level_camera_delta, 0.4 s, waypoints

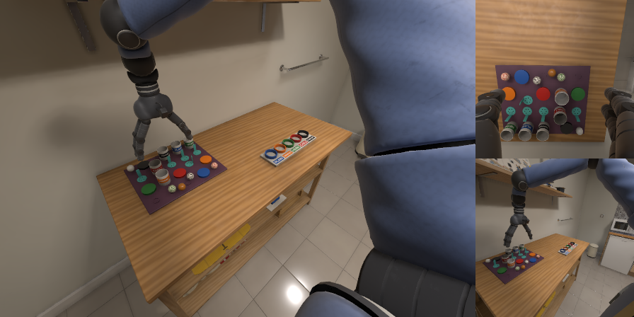R -256 374 526, 0 100 -1, -78 0 -62, 152, tips 0 -92 177, 15 90 178, -15 90 178. Base. Head -24 40. Camera 627, 0 64 76, 100 0 0

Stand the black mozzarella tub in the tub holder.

R516514546501497499500t500500500i500500500m500500500 B500501500
